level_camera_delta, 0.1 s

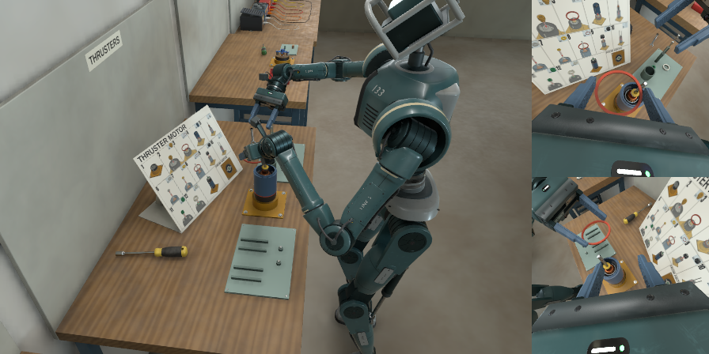R -19 696 1239, -40 60 -70, -87 0 49, 60. L -34 726 1092, -34 63 70, 90 0 43, 82. Base. Camera 990, 0 60 80, 100 0 0

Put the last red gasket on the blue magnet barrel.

R500500500 L523502541500512500497 B500500500
